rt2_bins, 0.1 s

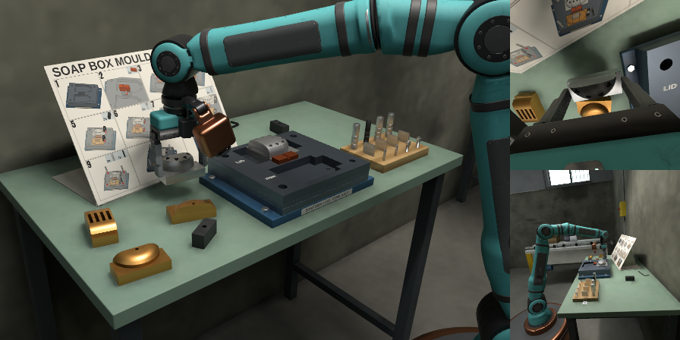R 690 342 895, 0 0 -100, -20 -98 0, 92. Camera -72 929 1332, 62 -66 -42, -72 -69 3

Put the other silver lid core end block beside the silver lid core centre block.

0 124 114 137 128 129 96 66
